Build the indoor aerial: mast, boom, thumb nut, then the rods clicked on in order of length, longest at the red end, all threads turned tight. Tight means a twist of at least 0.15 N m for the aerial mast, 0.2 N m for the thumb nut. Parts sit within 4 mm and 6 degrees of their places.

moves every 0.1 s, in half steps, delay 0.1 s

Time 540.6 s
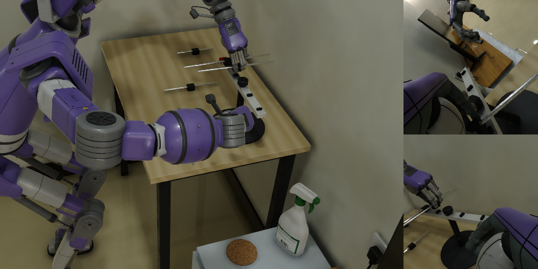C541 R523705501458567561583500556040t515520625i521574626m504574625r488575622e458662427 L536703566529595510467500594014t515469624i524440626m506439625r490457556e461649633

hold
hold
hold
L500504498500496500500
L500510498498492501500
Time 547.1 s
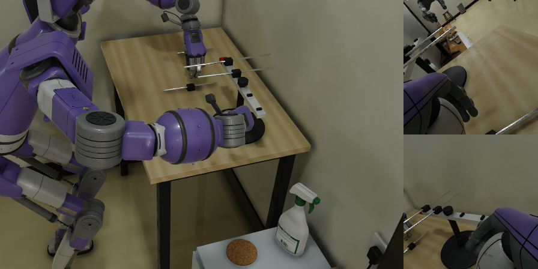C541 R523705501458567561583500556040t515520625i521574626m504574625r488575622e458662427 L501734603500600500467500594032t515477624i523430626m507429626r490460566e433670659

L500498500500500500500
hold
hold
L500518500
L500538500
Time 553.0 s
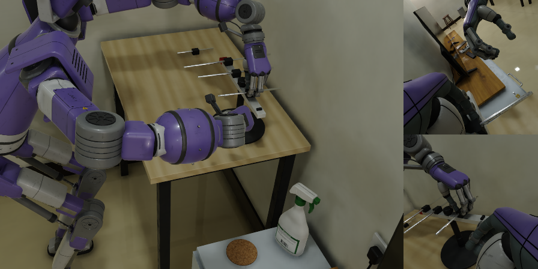C541 R523705501458567561583500556040t515520625i521574626m504574625r488575622e458662427 L545707540499600500470500595015t514469624i523440625m506439625r490457556e479660602

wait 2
L500508500t504467485i498517493m499517492
L500512500t506457478i497522490m499522489
L500518500t506457476m499522488
L501526502t506456476i498523489
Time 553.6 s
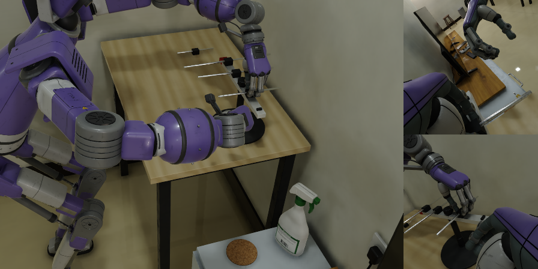C541 R523705501458567561583500556040t515520625i521574626m504574625r488575622e458662427 L545708540499600499470500595014t514469624i521440624m505440624r490457556e479660602

L501530502
L501534502t507456475i501522490
L501534502501500502500
hold
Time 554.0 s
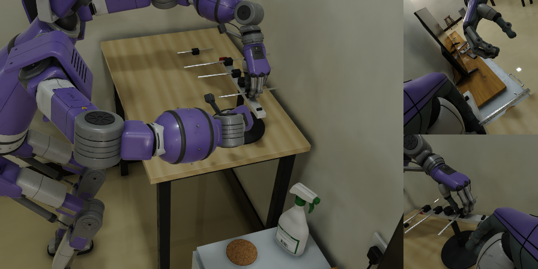C541 R523705501458567561583500556040t515520625i521574626m504574625r488575622e458662427 L545708540500600499470501595013t514469624i517441624m506441623r490457556e479661602

hold
L501522502
L501512502
L501504502e498496500
L501498502e501492496
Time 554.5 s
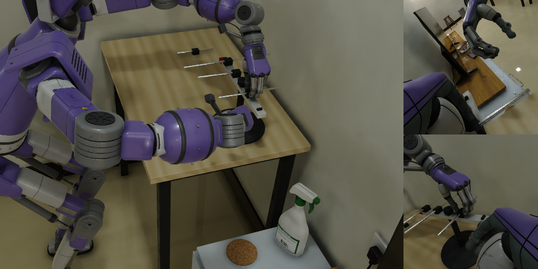C541 R523705501458567561583500556040t515520625i521574626m504574625r488575622e458662427 L545708540499600499470500595013t514469624i517441624m506441623r490457556e479661602

L501496502e498494500
L502494500
hold
hold
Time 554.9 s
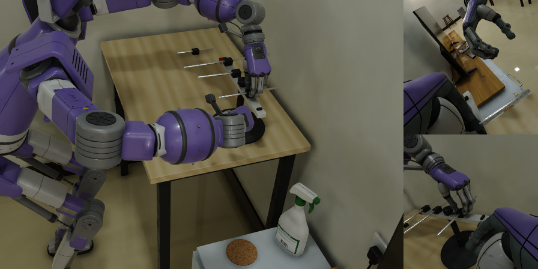C541 R523705501458567561583500556040t515520625i521574626m504574625r488575622e458662427 L545708540499600500470500595013t514469624i517441624m506441624r490457556e479660602

R500504502500504500500t500501500i500499500m500499500r500499500 Lt503475490i502513495m499511495
R500508502500506500500 Lt499500500i499500500m500501500
R500508502500508500500e492512492 Lt500501500i499499500m500499500
R500508502502508500500e492516492 L501490502t500501500i499498500m500499500
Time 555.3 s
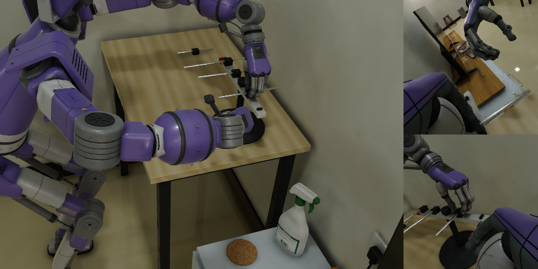C541 R523706501460567563584500554038t515520625i521573626m504573625r488574622e457662427 L545708540499600500470500595016t515471624i518440624m506440624r490457556e479660602

R500510500502508500500 L500468502t500501499m500498499
R500510500500508500500 L497444505500500498500t500502500i499498500
R500510502500508500500 L486436534501500488500t500507500i501492500m501493500r500501504
R500510500500508500500 L474444566503500478500t500505501i503492501m501493502r500501505e458454595
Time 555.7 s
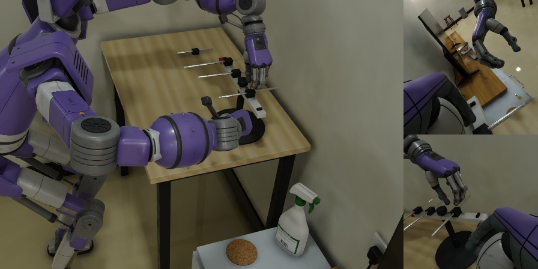C541 R524708501464566565587500549038t515521625i521573626m504573625r488574622e455664425 L545699541501600500470500595020t514473624i517438624m506437624r490457556e478657602

R498510501500508500500 L466466587503498470500i505494501m501494501r500501505e442458618
R500508502500508500500 L464488590504498466500r500501505e432476619
R500510500500508500500 L463502592505498462500t501500500i503499500m500499500r500501505e424490615
R500510500500508500500 L464508590505498462500r500501504e421498602
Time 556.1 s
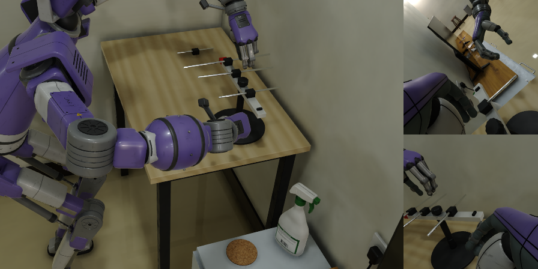C541 R524710502468566568590500543038t515521625i521573626m504573625r488574622e453665424 L538693562528596504469506595032t514477625i523430625m507430625r490459564e463648631

R500510500502508500500 L462512587505498464500e420506590
R498510501502508500500 L462516589504498466500e415526588
R498510501500508500500 L462520596504496466500e409544585
R500508500500508500500 L462522598504496468500
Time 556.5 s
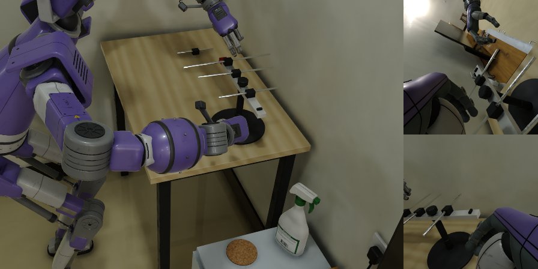C541 R524712502472566570593500538038t515521625i521573626m504573625r488574622e452666423 L532695580550586507469511594032t515477624i523430625m506430625r490460566e449651646

R500510500500508500500 L462524598505496472500
R500510500500508500500 L463528600503496478500
R500510500500508500500 L466528599503498486500
R500510500500508500500 L467530601504498493500
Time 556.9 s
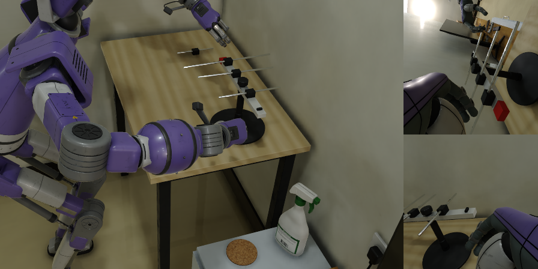C541 R524715502477566572595500531038t515521625i521573626m504573625r488574622e451666422 L524701604567574510469515594032t515477624i523430625m506430625r490460566e424665662

R500510500500508500500 L469530602502498500500
R500508502502508500500 L469532602502500509500
R500510502502508500500 L469534600501502515500
R500510500500508500500 L470534598501502521500
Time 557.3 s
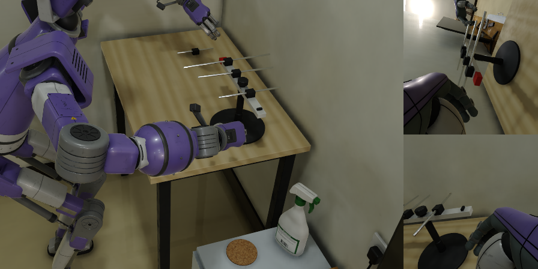C541 R524717502481565574597500525038t515521625i521573626m504573625r488574622e449666422 L517708626563577511468513594032t515477624i523430625m506430625r490460566e410671665

R500510500500508500500 L472536596500502527500
R500510500500508500500 L472540598499500529500
R500510502500508500500e498500501 L473546594501500531500e513494499
R498510501500508500500 L473550592501500531500e525494500
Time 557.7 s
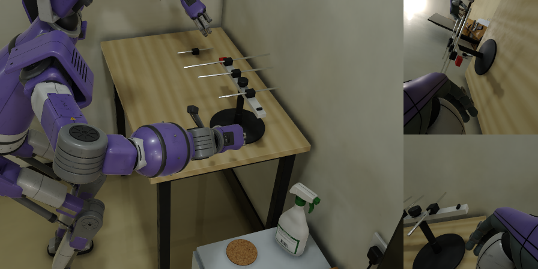C541 R524719502485565575598499520038t515521625i521573626m504573625r488574622e449666421 L510717647547588510467507594032t515477624i523430625m506430625r490460566e409671665

R498510500502508500500 L477556587499500529500e531498499
R500510500502508500500 L480562573500500525500e534502496
R500508502500508500500 L486562556502500517500e530506495
R500508502500506500500 L492556533502500509500e521506497
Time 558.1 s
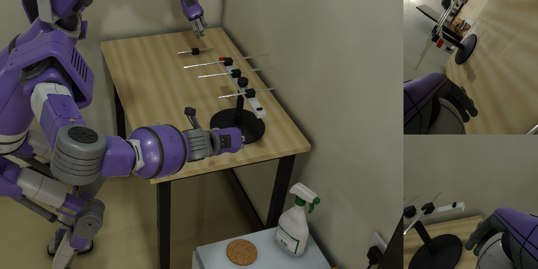C541 R524721503490564576599499513038t515521625i521573626m504573625r488574622e448666421 L505730663531595510467501594032t515477624i523430625m506430625r490460566e416672664

L495534513
L499510504
hold
L500500500
L500504500
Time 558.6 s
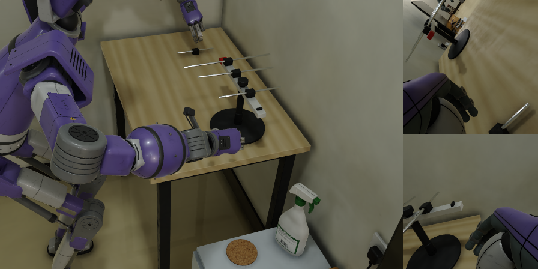C541 R524721503491564576599500512038t515521625i521573626m504573625r488574622e448666421 L504734665529595510467500594032t515477624i523430625m506430625r490460566e417672664

L500518498
L500536498
L500546498
L500550500501498502500
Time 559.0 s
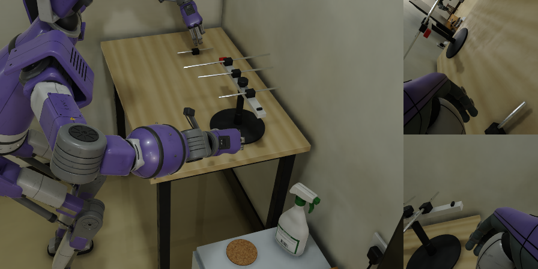C541 R524721503491564576599500512038t515521625i521573626m504573625r488574622e448666421 L504738665529595510467500594032t515477624i523430625m506430625r490460566e418673664

L500542500
L500532500
L498518500
hold
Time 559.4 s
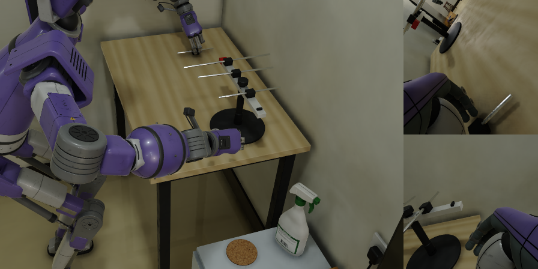C541 R524721503491564576599500512038t515521625i521573626m504573625r488574622e448666421 L504748665528595511466499594032t515477624i523430625m506430625r490460566e421676663

hold
hold
Lt500495500i500504500m500505500
hold
Lt500495500i500504500m500505500
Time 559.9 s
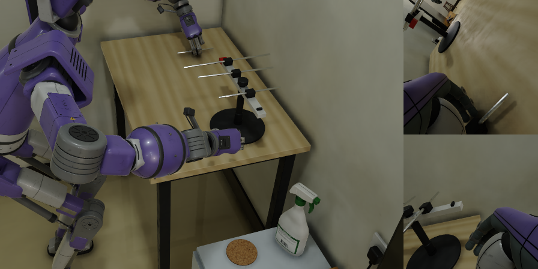C541 R524721503491564576599500512038t515521625i521573626m504573625r488574622e448666421 L504748665528595511466499594028t515475624i523432625m506432625r490460566e420676663

Lt500495500i500504500m500505500
Lt500496500i500504500m500505500
Lt500496500i500504500m500505500
Lt500501500i500504500m500500499
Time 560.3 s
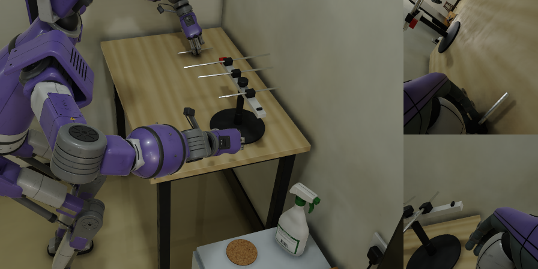C541 R524721503491564576599500512038t515521625i521573626m504573625r488574622e448666421 L504748665528595511466499594018t515470625i523437625m506438626r490460566e420676663

Lt500498499i500499500m500501499
Lt501489497i500503499m500505498r500500499
Lt502479494i499507498m499509497r500500497
Lt502475491i498511496m499512495
